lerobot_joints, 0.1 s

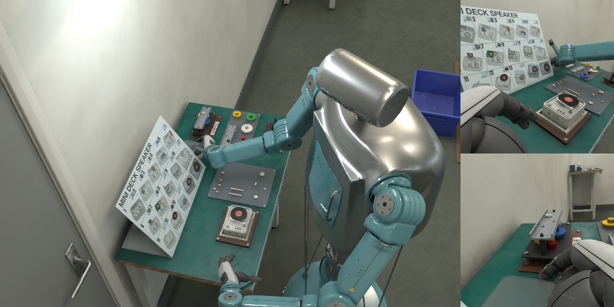R joints 14 14 8 58 -50 -60 155, 438 -563 816, 61 -42 -67, -57 -82 0, 60, tips 15 -5 125, 15 96 126, 6 43 75. L joints 37 22 -37 67 94 -82 -28, 398 85 938, -64 -37 -67, -50 86 0, 96, tips 15 12 123, 21 -106 124, 4 -106 125. Torso joints 428. Base. Camera 556 856 2367, -12 -65 -75, -97 25 -6
{"right_j1.pos": 14.4, "right_j2.pos": 14.1, "right_j3.pos": 7.8, "right_j4.pos": 57.9, "right_j5.pos": -49.9, "right_j6.pos": -60.1, "right_j7.pos": 154.8, "right_grip.pos": 62, "right_thumb_x.pos": 15.4, "right_thumb_y.pos": -4.9, "right_thumb_z.pos": 124.8, "right_index_x.pos": 15.1, "right_index_y.pos": 96.3, "right_index_z.pos": 125.6, "right_middle_x.pos": 6.5, "right_middle_y.pos": 43.3, "right_middle_z.pos": 74.7, "left_j1.pos": 36.6, "left_j2.pos": 22.2, "left_j3.pos": -37.4, "left_j4.pos": 66.6, "left_j5.pos": 93.9, "left_j6.pos": -81.5, "left_j7.pos": -28.4, "left_grip.pos": 100, "left_thumb_x.pos": 15.1, "left_thumb_y.pos": 11.9, "left_thumb_z.pos": 123.1, "left_index_x.pos": 21.2, "left_index_y.pos": -105.6, "left_index_z.pos": 124.3, "left_middle_x.pos": 4.1, "left_middle_y.pos": -106.2, "left_middle_z.pos": 125.3, "t1.pos": 427.6, "forward.pos": 0.0, "left.pos": 0.0, "turn_left.pos": 0.0}

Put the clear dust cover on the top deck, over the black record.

{"right_j1.pos": 14.3, "right_j2.pos": 14.1, "right_j3.pos": 7.8, "right_j4.pos": 57.9, "right_j5.pos": -49.9, "right_j6.pos": -60.0, "right_j7.pos": 154.8, "right_grip.pos": 56, "right_thumb_x.pos": 15.4, "right_thumb_y.pos": -0.7, "right_thumb_z.pos": 124.8, "right_index_x.pos": 15.1, "right_index_y.pos": 91.7, "right_index_z.pos": 125.6, "right_middle_x.pos": 6.5, "right_middle_y.pos": 43.3, "right_middle_z.pos": 74.7, "left_j1.pos": 36.6, "left_j2.pos": 22.2, "left_j3.pos": -37.4, "left_j4.pos": 66.6, "left_j5.pos": 93.9, "left_j6.pos": -81.5, "left_j7.pos": -28.4, "left_grip.pos": 100, "left_thumb_x.pos": 15.1, "left_thumb_y.pos": 11.9, "left_thumb_z.pos": 123.1, "left_index_x.pos": 21.2, "left_index_y.pos": -105.6, "left_index_z.pos": 124.3, "left_middle_x.pos": 4.1, "left_middle_y.pos": -106.1, "left_middle_z.pos": 125.3, "t1.pos": 427.6, "forward.pos": -0.2, "left.pos": 0.0, "turn_left.pos": 0.0}
